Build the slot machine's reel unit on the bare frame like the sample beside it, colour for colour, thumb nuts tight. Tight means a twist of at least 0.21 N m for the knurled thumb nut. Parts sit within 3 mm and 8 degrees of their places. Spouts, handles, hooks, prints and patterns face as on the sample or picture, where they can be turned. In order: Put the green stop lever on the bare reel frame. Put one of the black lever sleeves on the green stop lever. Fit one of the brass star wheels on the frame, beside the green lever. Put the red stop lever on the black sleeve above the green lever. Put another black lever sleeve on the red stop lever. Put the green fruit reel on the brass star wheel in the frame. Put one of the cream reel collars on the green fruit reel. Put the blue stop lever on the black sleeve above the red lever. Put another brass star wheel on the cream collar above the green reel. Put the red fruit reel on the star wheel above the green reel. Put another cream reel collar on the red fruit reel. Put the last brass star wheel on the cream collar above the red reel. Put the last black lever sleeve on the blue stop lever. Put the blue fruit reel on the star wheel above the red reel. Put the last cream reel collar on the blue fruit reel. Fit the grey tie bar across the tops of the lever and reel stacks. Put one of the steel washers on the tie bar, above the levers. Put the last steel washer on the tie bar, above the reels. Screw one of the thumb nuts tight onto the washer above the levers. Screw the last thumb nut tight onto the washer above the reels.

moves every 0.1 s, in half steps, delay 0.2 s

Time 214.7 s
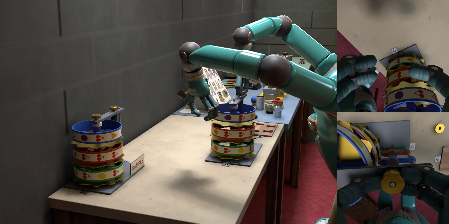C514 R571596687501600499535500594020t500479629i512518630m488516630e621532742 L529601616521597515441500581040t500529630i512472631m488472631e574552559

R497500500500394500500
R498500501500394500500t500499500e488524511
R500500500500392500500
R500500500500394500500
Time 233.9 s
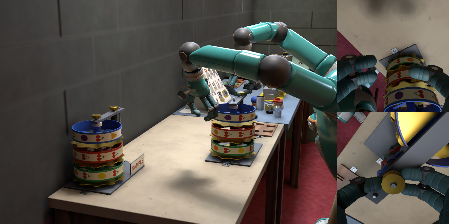C514 R571597687501600500403500476021t500480629i512518630m488517630e619537744 L529601616521597515441500581040t500529630i512472631m488472631e574552559

R497498500500608500500e504490495
R497498500500608500500e498502501
R497498500500606500500
R497498500500606500500e498504501
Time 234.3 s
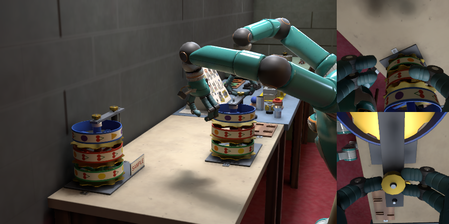C514 R571597687501600500415501553021t500480630i512518630m488517630e620535743 L529601616520597515441500581040t500529630i512472631m488472631e574552559

R497498500501608502500
R498498501500608500500
R498498501500608500500
R498498501500600500500e513476484
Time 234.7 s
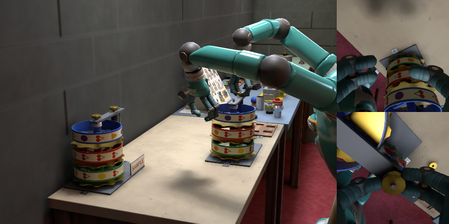C514 R571597687500600500478501597021t500480630i512518631m488517630e621534742 L529601616521597515441500581040t500529630i512472631m488472631e574552559

R498498501500564500500
hold
hold
hold
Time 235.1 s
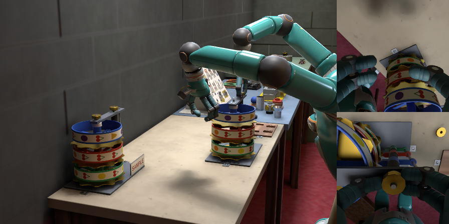C514 R571597687501600499535501594021t500480630i512518631m488517630e622530740 L529601616521597515441500581040t500529630i512472631m488472631e574552559

R498498501500496500500t500504498i500496499m500497499
R498498501500486500500t500501500i500499500m500499500
R500498500500448500500t500498500i500501500m500501500
R500500500500410500500t500497500i500503500m500503500
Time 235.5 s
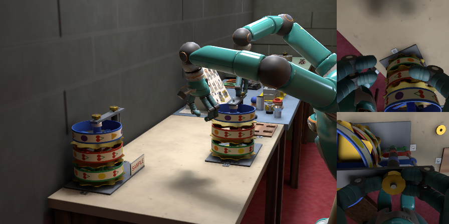C514 R571597687501600499533501594021t500479630i512518631m488517630e622531740 L529601616521597515441500581040t500529630i512472631m488472631e574552559

R500500500500392500500i500502499e485524513
R500502500502388499500
R500500500500388500500
R500502500500390500500e488524511
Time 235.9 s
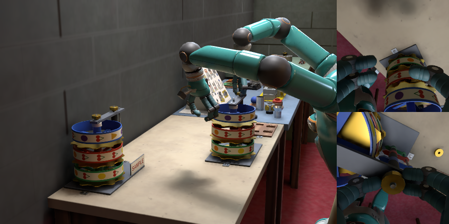C514 R571597687500600499470501595027t500477630i512521631m488520631e619536743 L528601616521597515441500581040t500529630i512472631m488472631e574552559

R501500502500390500500t500501500m500501500
R502500499500388500500
R501500502500388500500e489524508
R500500503500388500500
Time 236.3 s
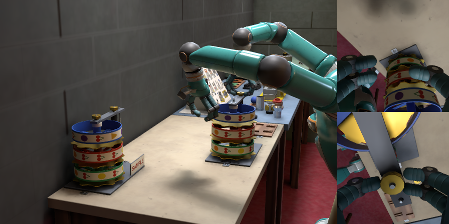C514 R571597687500600499414501552027t500476630i512521630m488521631e617540745 L529601616521597515441500581040t500529630i512472631m488472631e574552559

R500500500500388500500
R500500500500390500500e488522504
R498500501500390500500
R500500500500388500500
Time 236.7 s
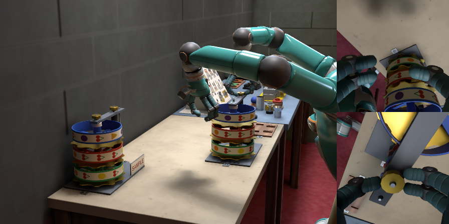C514 R571597687500600499407500462027t500477630i512521630m488521631e614547747 L529601616521597515441500581040t500529630i512472631m488472631e574552559

R500502500500388500500e488522501
R500500500500388500500
R500500500500390500500
R499502498500390500500e490520500
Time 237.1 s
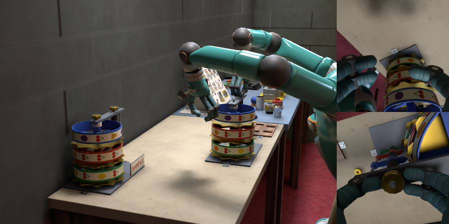C514 R571597688500600499465499406027t500477630i512521630m488521631e612552748 L529601616521597515441500581040t500529630i512472631m488472631e574552559

R497500500500388500500
R500500500500388500500
R500502500500388500500e494514499
R500500500501388502500e502496499
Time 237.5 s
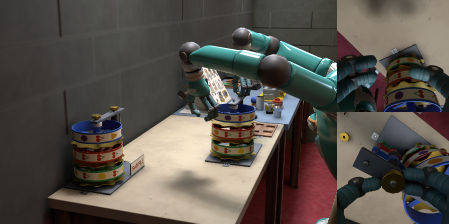C514 R571597688501600499545499411027t500477630i512521630m488521631e610557748 L529601616521597515441500581040t500529630i512472631m488472631e574552559

R500498500501390502500e502494499
R500498500500390500500e499500498
R500502500500388500500e502494499
R500502500500388500500
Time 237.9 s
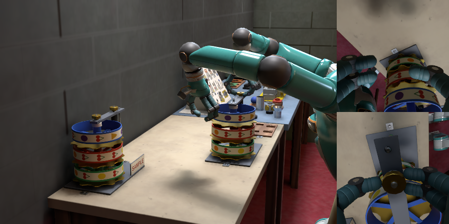C514 R571597688500600500596500472027t500477630i512521630m488521631e610556748 L529601616520597515441500581040t500529630i512472631m488472631e574552559

R500498500500388500500
R500502500500396500500e492518499
R499500498500434500500
R502500499500476500500
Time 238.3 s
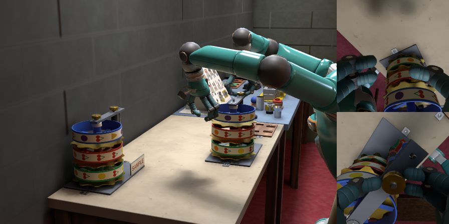C514 R571597688501600500586499551027t500477630i512521630m488521631e609559748 L529601616521597515441500581040t500529630i512472631m488472631e574552559

hold
hold
R500500500500528500500t500505500i500496500m500496500
R500500500500558500500i500495500m500495500
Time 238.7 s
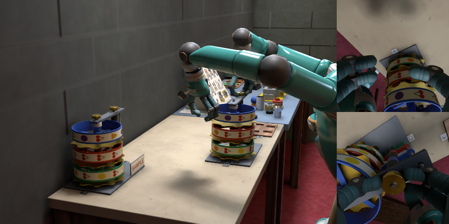C514 R571597687501600500574500567027t500477630i512521630m488521631e609559748 L529601616521597515441500581040t500529630i512472631m488472631e574552559

R498500501500582500500t500505500m500495500e508482501
R498500501500598500500t500499499i500499500m500499500
R498500501500606500500t500504497i500496498m500496498
R498500501500606500500t500509494i500492496m500492496e510478500
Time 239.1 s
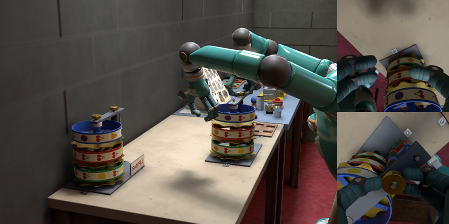C514 R571597687501600500596499527022t500480631i512519631m488519631e610556748 L529602616521597515441500581040t500529630i512472631m488472631e574553559

R500500500500606500500t500513492i500489494m500489494
R500498500500608500500t500512493i500490495
R500498500500608500500t500512494m500488495e509480499
R499498498500608500500i500491496
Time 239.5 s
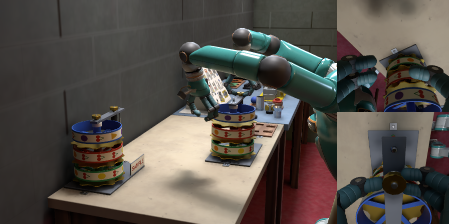C514 R571597688501600500587499451020t500480629i512517630m488518631e612552748 L529601616521597515441500581040t500529630i512472631m488472631e574553559

R499498498500608500500e512472496
R499498498500604500500m500488494
R497498500500580500500
R497498500500552500500
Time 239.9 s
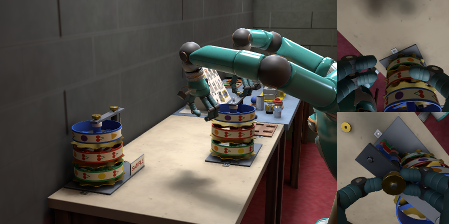C514 R571597688501600500535499406019t500481629i512516630m488519631e613549748 L529601616521597515441500581040t500529630i512472631m488472631e574552559

R500500500500500500500
hold
hold
hold
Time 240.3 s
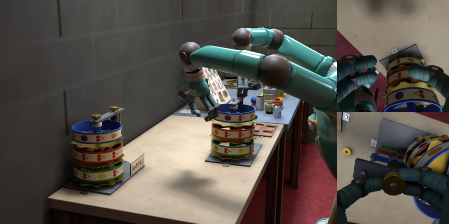C514 R571597688501600500501500400019t500481629i512515630m488518630e614547748 L529601616521597515441500581040t500529630i512472631m488472631e574552559

hold
R497500500500502500500
R497498500500510500500t500515492i500490495m500485492
R497498500500518500500t500516491m500484492
R497498500500522500500
R496498498500524500500i500489495
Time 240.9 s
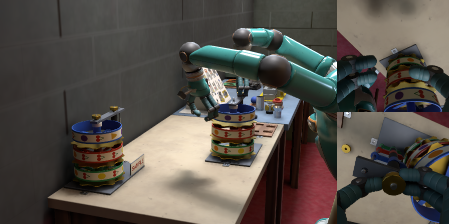C514 R571597688501600500502500400018t500481629i512515630m488518630e614547747 L529601616521597515441500581040t500529630i512472631m488472631e574552559

R496498498500526500500e505488497
R497498500500524500500
R500500500500494500500
hold
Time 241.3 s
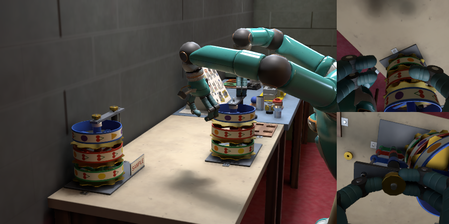C514 R571597688501600500484500401018t500481629i512515630m488518630e615545747 L529601616520597515441500581040t500529630i512472631m488472631e574552559

hold
hold
hold
R497500500500498500500t500512494i500493496m500489494
R496502498500486500500t500503499i500498499m500496499
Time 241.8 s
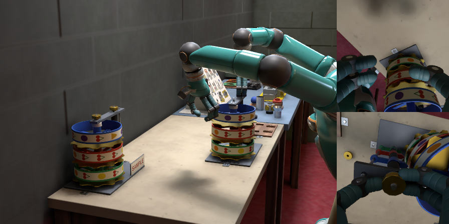C514 R571597688501600500489500401018t500481629i512515630m488518630e614546747 L529601616521597515441500581040t500529630i512472631m488472631e574552559

R496500498500450500500t500499500i500501500m500501500
R496500498500414500500t500498500i500502500m500502500
R496500501500396500500t500497500i500503500m500503500
R497500500500392500500t500499499e491520501
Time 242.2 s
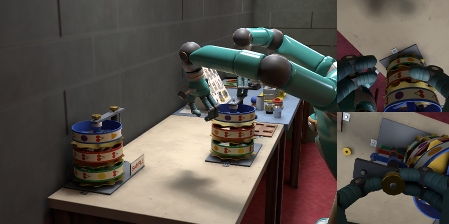C514 R571597687501600500513500401022t500479630i512517630m488519631e613549747 L529601616521597515441500581040t500529630i512472631m488472631e574552559

R500498500500392500500
R500498500500400500500
R498500501500438500500i500499499
R499500498500476500500
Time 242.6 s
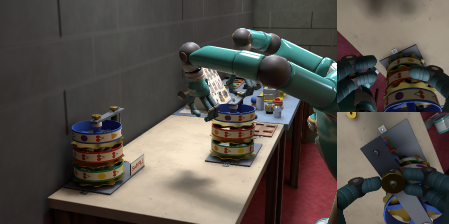C514 R571597687501600500579500439026t500477629i512520630m488521631e611553748 L529601616521597515441500581040t500529630i512472631m488472631e574552559

R500500500500496500500
hold
hold
Ri500498499
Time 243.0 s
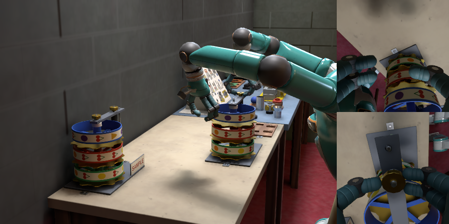C514 R571597687500600500589500455026t500477629i512520630m488521631e611554748 L529601616521597515441500581040t500529630i512472631m488472631e574552559

Rt500505501i500500501m500495500
hold
Rt500502501m500495500
Rt500502499i500497499m500498499
Rt500509495i500491496m500492496
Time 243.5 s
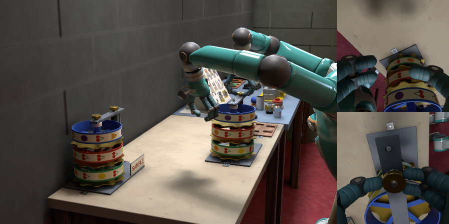C514 R571597687500600500589500455023t500479630i512521631m488519631e611554748 L529601616521597515441500581040t500529630i512472631m488472631e574552559

Rt500515490i500487493m500488493
Rt500517489i500486492m500486492
Rt500517490i500486493m500486493
Rt500516491
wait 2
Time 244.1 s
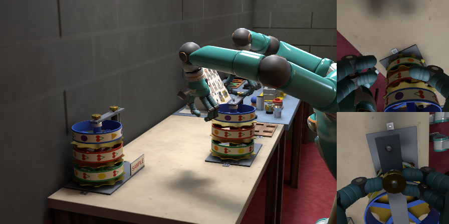C514 R571597687501600500589499455019t500481629i512518629m488517630e611554748 L528601616521597515441500581040t500529630i512472631m488472631e574552559

hold
R501498502500510500500e504488499
R501498502500520500500
R501498502500524500500
R500498500500526500500
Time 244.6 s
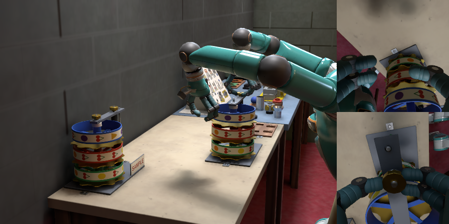C514 R571597687501600500586500449019t500481629i512518630m488517630e611553748 L528601616521597515441500581040t500529630i512472631m488472631e574552559

R502498499500526500500
R502498499500524500500
R500498500498518501500
R499498498498512501500
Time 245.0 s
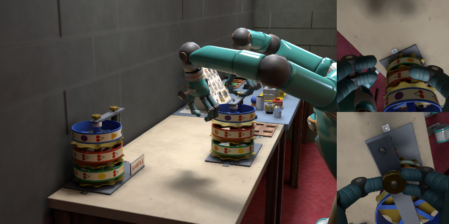C514 R571597688501600500576499435019t500481629i512516629m488518630e611552748 L529601616521597515441500581040t500529630i512472631m488472631e574552559

R498498497500510500500i500489495m500484492
R498498497500508500500
R498498497500508500500
R498498497500510500500
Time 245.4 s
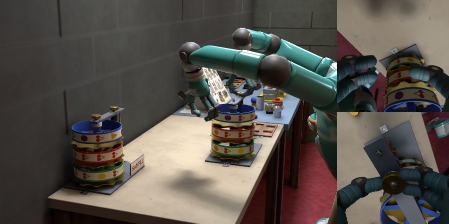C514 R571597688501600500571499430019t500481629i512516630m488518630e612552748 L529601616521597515441500581040t500529630i512472631m488472631e574552559

R498498497500516500500
R498498497500520500500
R496498498500518500500
R496498498500512500500
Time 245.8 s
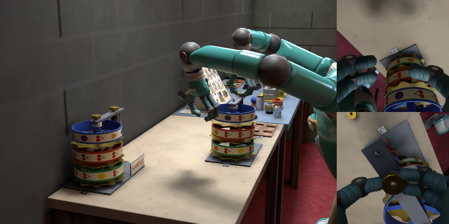C514 R571597688501600500564499423018t500481629i512515629m488518630e612552748 L529601616521597515441500581040t500529630i512472631m488472631e574552559

R498498497500510500500
R498498497500510500500
R498498497500510500500
R498498497501510502500
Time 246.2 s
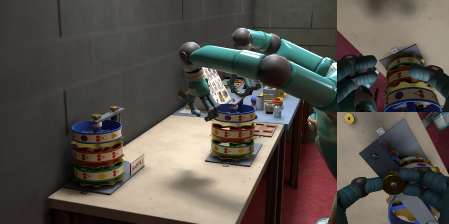C514 R571597688501600500558499419018t500481629i512515629m488518630e612552748 L529601616521597515441500581040t500529630i512472631m488472631e574552559

R496498498500510500500
R496498498500510500500
R495500496500510500500e502492496
R495498496500510500500
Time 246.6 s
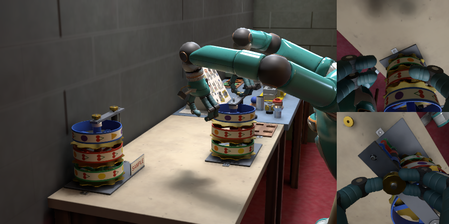C514 R571597688501600500554499416018t500481629i512515629m488518630e612551748 L529601616521597515441500581040t500529630i512472631m488472631e574552559

R495498496500510500500
R495498496500510500500
R496498498498510501500
R496498498498510501500
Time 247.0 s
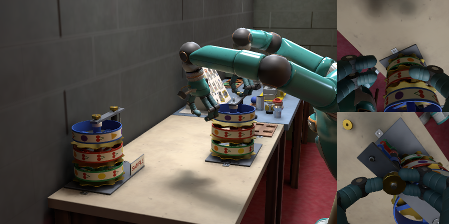C514 R571597688501600500549499413018t500481629i512515629m488518630e612550748 L529601616521597515441500581040t500529630i512472631m488472631e574552559

R495498496501510502500
R499500498500498500500
Ri500491495m500484491
hold
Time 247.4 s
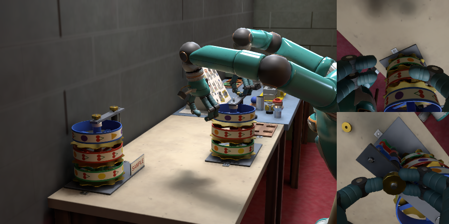C514 R571597688501600500545500411018t500481629i512515629m488518630e613550748 L529601616521597515441500581040t500529630i512472631m488472631e574552559

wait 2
Rt500510495i500495498m500490496
Rt500502499i500499499m500498499
Rt500499500i500501500m500501500
Rt500498500i500502500m500502500
Rt500497500i500504500m500503500
Rt500494500i500508500m500506500
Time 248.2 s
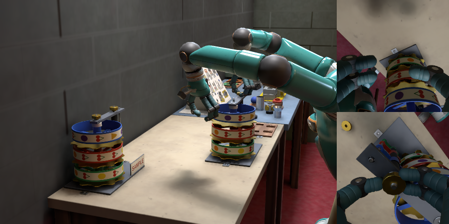C514 R571597688501600499547499412021t500480629i512516630m488520631e613550748 L529601616521597515441500581040t500529630i512472631m488472631e574552559

Rt500490500i500512500m500509500
Rt500493500i500511500m500506499
Ri500506501m500503500
hold
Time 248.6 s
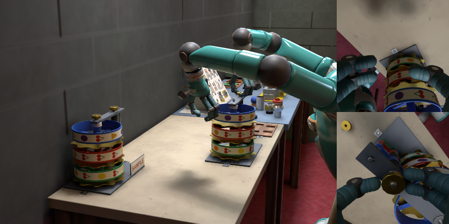C514 R571597688501600499547499412032t500474629i512523630m488525631e613550748 L529601616521597515441500581040t500529630i512472631m488472631e574552559

Ri500499500
Ri500499500
R501492502
R505468504
R517450510500496500500
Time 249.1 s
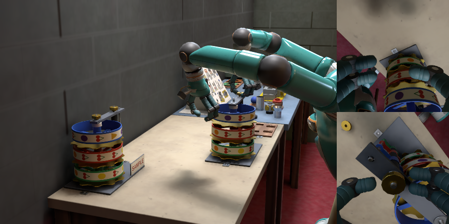C514 R571597688501600499547499412041t500470629i512528631m488528631e613550748 L529601616521597515441500581040t500529630i512472631m488472631e574552559

R544452528500492500500
R562476547500488500500e545488554
R558518562500486500500e547508567
R543554565500486500500e543528568
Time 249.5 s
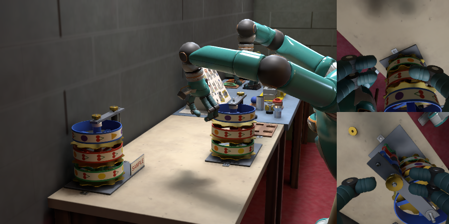C514 R577588692501600499550499414041t500470629i512528631m488528631e616547751 L528601616521597515441500581040t500529630i512472631m488472631e574552559

R529574563502488499500
R520582559502488499500
R510586559500488500500
R500588556500488500500
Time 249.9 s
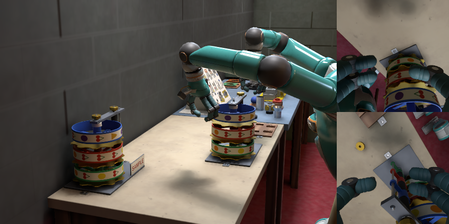C514 R586600705501600500559500419041t500470629i512528631m488528631e625552765 L529601616521597515441500581040t500529630i512472631m488472631e574552559

R489588554500488500500e522540531
R480586551500488500500
R470586548500488500500
R463586545500488500500
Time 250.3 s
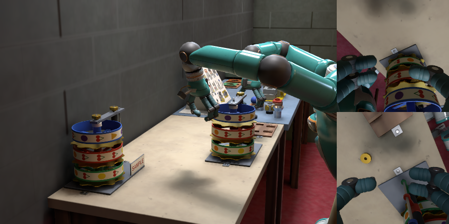C514 R585621719501600500567499425041t500470629i512528631m488528631e632564776 L529601616521597515441500581040t500529630i512472631m488472631e574552559

R457582543500488500500
R458576537501490502500
R466560529501492502500
R479540519
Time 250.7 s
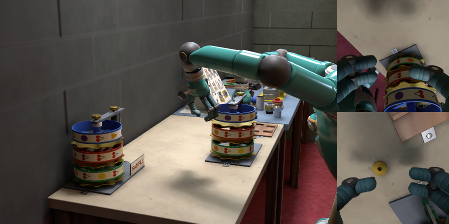C514 R577637727501600499572499431041t500470629i512528631m488528631e632572777 L529601616521597515441500581040t500529630i512472631m488472631e574552559

R490518510500498500500
hold
hold
hold
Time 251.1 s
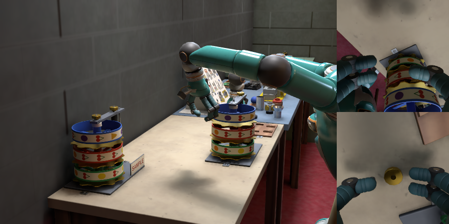C514 R573644730501600500574499433041t500470629i512528631m488528631e630577777 L529601616521597515441500581040t500529630i512472631m488472631e574552559

hold
R497518495e495498496
R494536492e487510492
R493540493
R497534495
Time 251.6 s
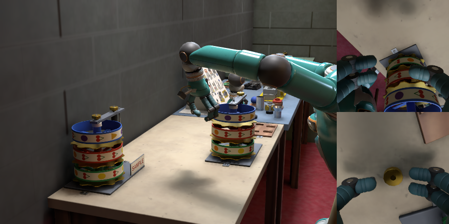C514 R573648729501600500574499433041t500470629i512528631m488528631e629578776 L529601616521597515441500581040t500529630i512472631m488472631e574552559

R499518498501498502500
R500508500
R500504500500500500500
hold
